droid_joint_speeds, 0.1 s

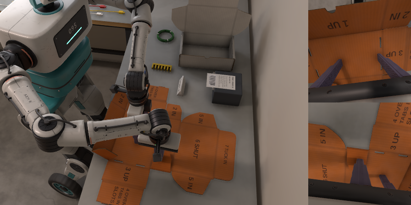R joints 91 34 -94 69 98 -84 -64, 566 -208 27, -2 11 -99, -99 -16 1, 0. L joints 105 -13 -116 68 114 -70 85, 452 -109 15, 5 1 -100, -19 98 0, 116. Torso joints 333. Base. Camera 761 -732 1040, -24 58 -78, 92 38 0

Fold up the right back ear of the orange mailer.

[-0.01, -0.10, -0.02, -0.14, -0.02, -0.05, -0.02, 1.00, -0.01, -0.01, 0.00, -0.03, 0.00, -0.01, -0.02, 0.09, 0.000, 0.000, 0.000, 0.00]
